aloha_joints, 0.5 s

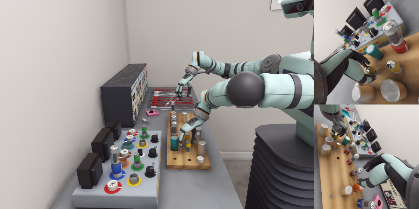R joints 45 70 -19 117 103 -89 38, 491 -252 181, 0 0 -100, 82 58 0, 34, tips 13 16 104, 17 63 106, 3 62 105. L joints 102 24 -97 96 96 -106 162, 498 -2 58, 0 0 -100, -86 -50 0, 34, tips 13 -16 104, 18 -62 106, 3 -63 105. Torso joints 223. Base. Camera 579 711 494, 5 -94 -35, -100 -4 -3
[1.778, 0.423, -1.690, 1.668, 1.667, -1.857, 2.828, 0.42, 0.013, -0.016, 0.104, 0.018, -0.062, 0.106, 0.003, -0.063, 0.105, 0.790, 1.227, -0.324, 2.040, 1.804, -1.549, 0.668, 0.42, 0.013, 0.016, 0.104, 0.017, 0.063, 0.106, 0.003, 0.062, 0.105, 0.223, 0.000, 0.000, 0.000]

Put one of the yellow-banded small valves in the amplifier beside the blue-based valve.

[1.776, 0.423, -1.692, 1.669, 1.662, -1.853, 2.829, 0.29, 0.013, -0.021, 0.104, 0.018, -0.056, 0.106, 0.003, -0.058, 0.105, 0.790, 1.227, -0.323, 2.040, 1.804, -1.549, 0.668, 0.42, 0.013, 0.016, 0.104, 0.017, 0.063, 0.106, 0.003, 0.062, 0.105, 0.223, 0.000, 0.000, 0.000]
